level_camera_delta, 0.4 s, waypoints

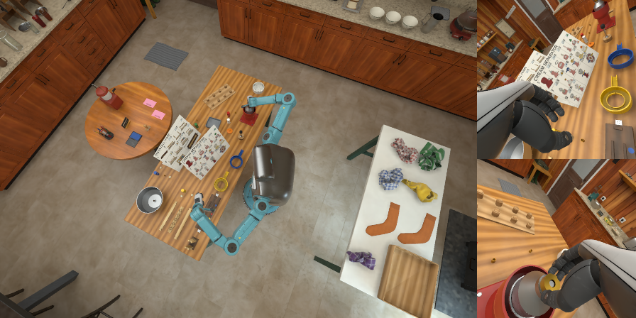R 47 1530 1005, 0 100 0, -7 0 100, 26, tips 16 26 124, 24 67 125, 6 67 125. L -309 1425 160, 0 100 0, 34 0 -94, 28, tips 15 -26 124, 24 -68 125, 6 -68 125. Base. Camera 1762, -3 95 31, 100 3 0

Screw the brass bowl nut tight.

R500500500500472500504t500498500i500502500m500503500 L500500500 B500500500
